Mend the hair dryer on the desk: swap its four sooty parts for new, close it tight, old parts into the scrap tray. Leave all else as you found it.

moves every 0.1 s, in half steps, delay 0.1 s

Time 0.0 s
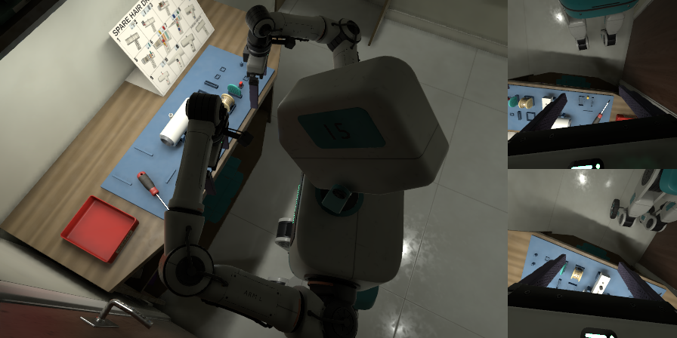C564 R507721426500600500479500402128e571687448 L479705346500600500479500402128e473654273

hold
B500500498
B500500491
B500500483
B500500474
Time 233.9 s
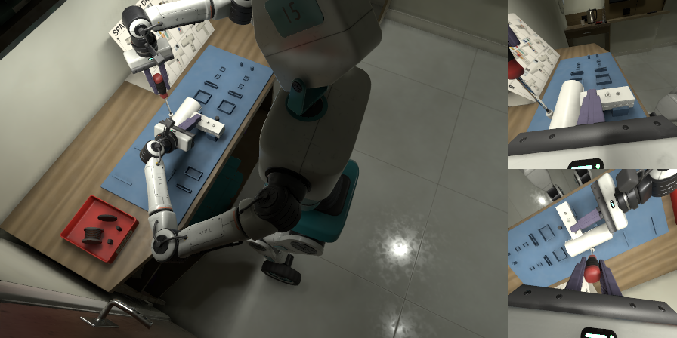C564 R427723428500600500404500473030e495667458 L453756424540545580589500455000e449723298

R497506501500620500500
R499506502500620500500
R498506503500618500500
R498506503500618500500
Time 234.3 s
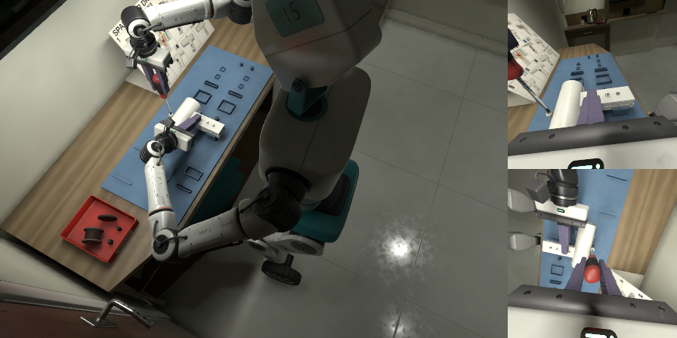C564 R427723428500600500418500558030e495666458 L453756424540545580589500455000e449723298

R499506502500620500500
R499506502500620500500e504488498
R501506503500620500500
R501506503500620500500
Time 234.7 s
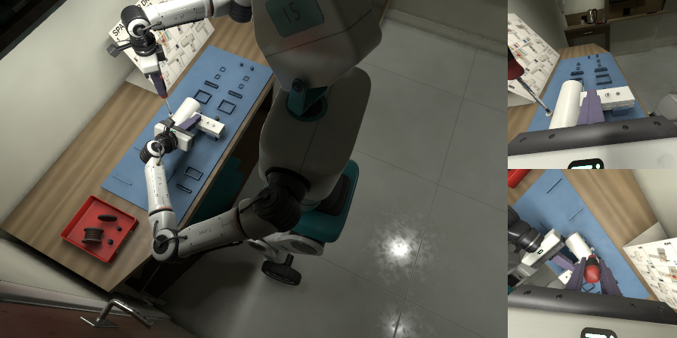C564 R427723429500600500493500600030e496664457 L453756424540545580589500455000e448723299

R501506503500618500500
R501506503499618497500
R501506503499620497500
R502506501501620498500
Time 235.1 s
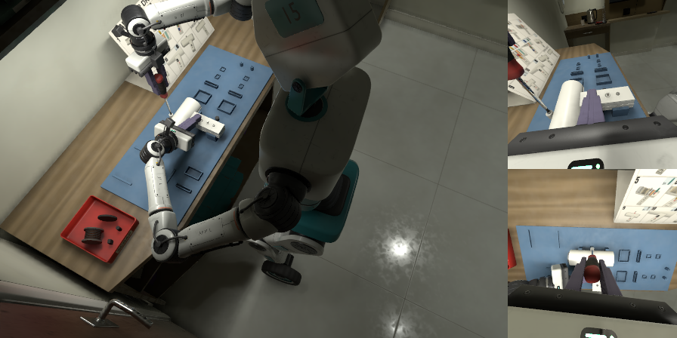C564 R427723429500600500573500568030e496662457 L453756424540545580589500455000e448723299

R502506501500618500500
R502506501498618499500
R500506500498620499500e503486495
R501506498499612497500
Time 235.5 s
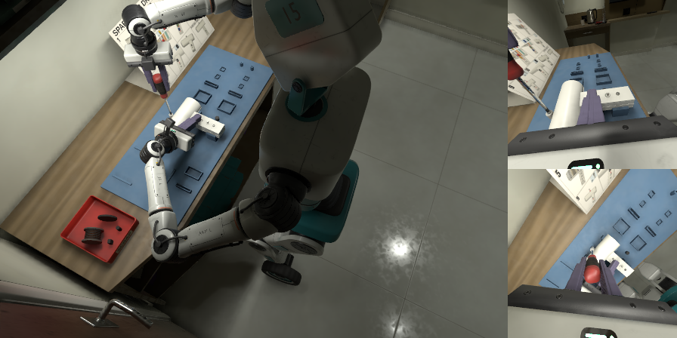C564 R427723429500600500599500487030e497659457 L453756424540545580589500455000e448723299

R501506498501570498500
R500506500500526500500
hold
hold
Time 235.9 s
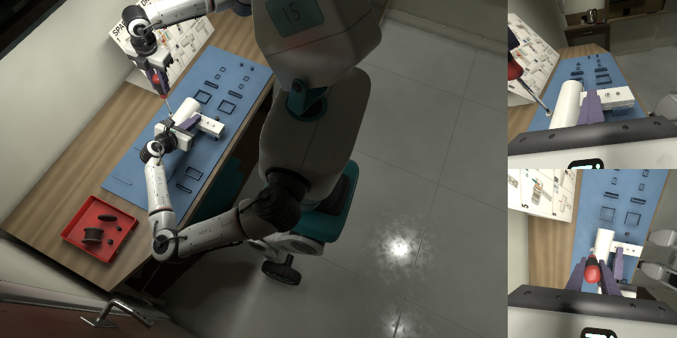C564 R427723429500600500590500457030e497658456 L453756424540545580589500455000e448723298

R500496500
R500488500498492499500
R500488500498452499500
R497496501500408500500
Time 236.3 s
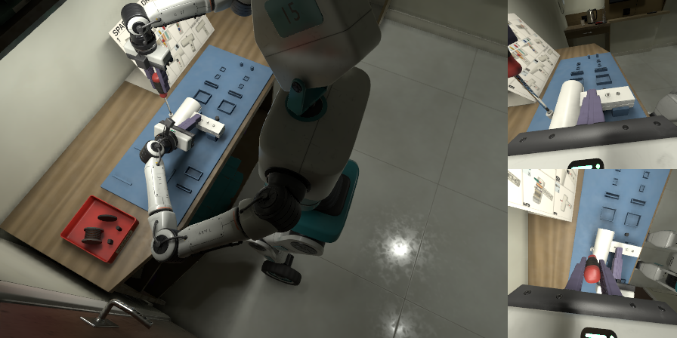C564 R427722429500600499596499472030e497658456 L453756424540545580589500455000e448723298

R497500501502388501500
R500500500502384501500
R500500500500382500500
R497500501500382500500
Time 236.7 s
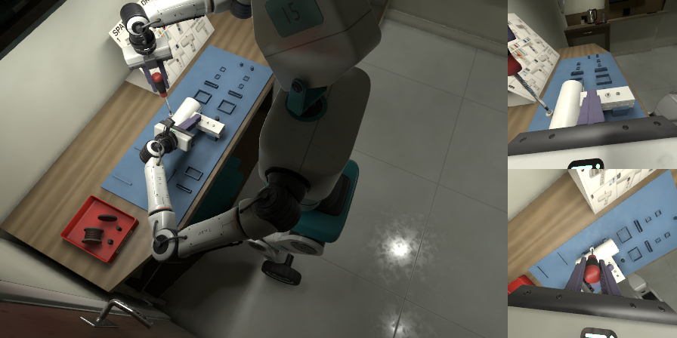C564 R427722429501600500583499555030e496661456 L453756424540545580589500455000e448723298

R497500501500384500500
R498500499500384500500
R501500498500384500500
R500500500500382500500
